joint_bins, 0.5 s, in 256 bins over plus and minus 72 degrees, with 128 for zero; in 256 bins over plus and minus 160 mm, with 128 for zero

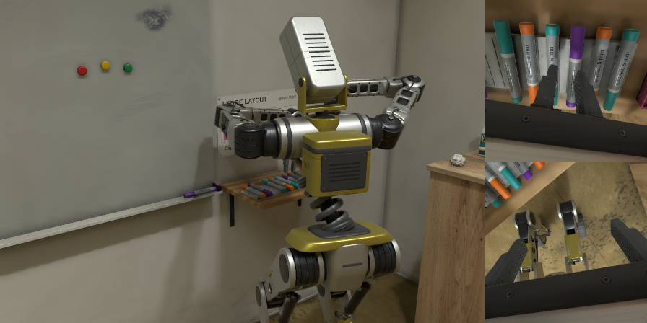R joints 119 47 -93 134 -64 90 -94, 280 -140 184, 0 0 -100, 0 -100 0, 110. L joints 94 4 -97 83 95 -88 90, 423 -38 63, -1 7 -100, 20 -98 -7, 23. Torso joints 249. Base. Camera -1252 564 608, 93 -23 -28, -24 -97 -1

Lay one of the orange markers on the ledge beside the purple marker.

128 128 128 128 128 128 128 255 125 118 130 118 125 133 145 53 128 128 128 128
